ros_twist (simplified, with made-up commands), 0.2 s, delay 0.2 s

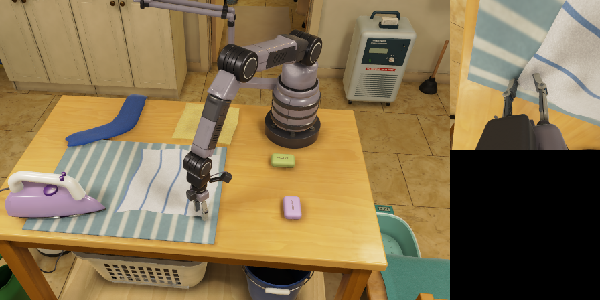R 430 -281 23, -1 0 -100, -75 -66 1, 32. Camera 1193 -132 985, -73 -7 -68, -9 100 0

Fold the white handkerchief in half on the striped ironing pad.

twist: {linear: {x: -0.011, y: -0.010, z: 0.003}, angular: {x: -0.03, y: 0.00, z: 0.01}}
gripper: {position: 0.017}
